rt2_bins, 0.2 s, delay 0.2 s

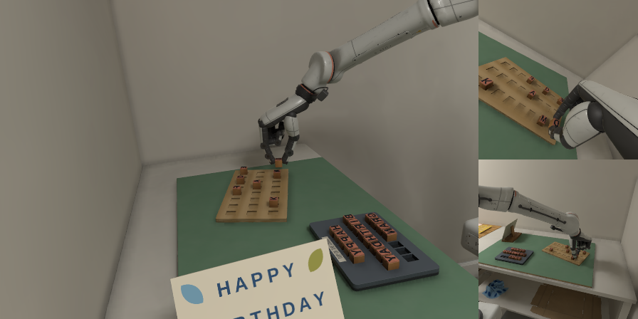R 517 -458 74, 3 -2 -100, 90 -44 4, 5, tips 21 46 176, 23 83 178, 9 62 97, -14 57 87, -30 57 78. Base. Camera 890 456 431, -25 -91 -34, -95 30 -9

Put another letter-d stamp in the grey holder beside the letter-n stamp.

0 124 165 129 126 132 135 255 128 128 128 128 128 128 128 128 126 127 129 126 128 129 127 128 128 128
